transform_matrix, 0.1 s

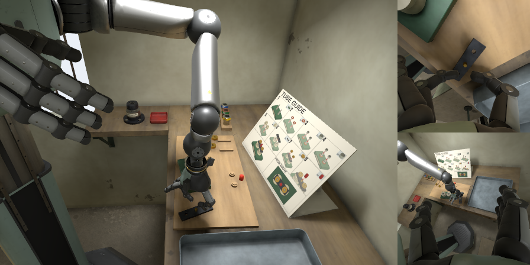R 439 -48 572, 35 71 -61, 82 -55 -17, 126, tips 0 -75 145, 23 74 147, 0 74 147, -23 74 147. L 443 249 54, 0 -1 -100, 99 -13 0, 20, tips 0 21 129, 23 -102 129, 0 -16 130, -23 -102 129. Base. Camera 707 -227 695, -40 73 -56, 87 49 3
right matrix: 0.455 0.818 0.351 0.439 0.436 -0.548 0.714 -0.048 0.777 -0.172 -0.606 0.572; gripper: 0.126; thumb: 0.000 -0.075 0.145; index: 0.023 0.074 0.147; middle: 0.000 0.074 0.147; ring: -0.023 0.074 0.147
left matrix: 0.131 0.991 0.000 0.443 0.991 -0.131 -0.007 0.249 -0.007 0.001 -1.000 0.054; gripper: 0.020; thumb: 0.000 0.021 0.129; index: 0.023 -0.102 0.129; middle: 0.000 -0.016 0.130; ring: -0.023 -0.102 0.129
base: 0.000 0.000 0.000

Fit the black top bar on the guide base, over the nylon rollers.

right matrix: 0.455 0.818 0.351 0.439 0.436 -0.549 0.713 -0.048 0.776 -0.171 -0.606 0.572
left matrix: 0.130 0.992 0.000 0.444 0.991 -0.130 -0.007 0.250 -0.007 0.001 -1.000 0.036; gripper: 0.014; thumb: 0.000 0.018 0.129; index: 0.023 -0.102 0.130; middle: 0.000 -0.017 0.130; ring: -0.023 -0.103 0.129
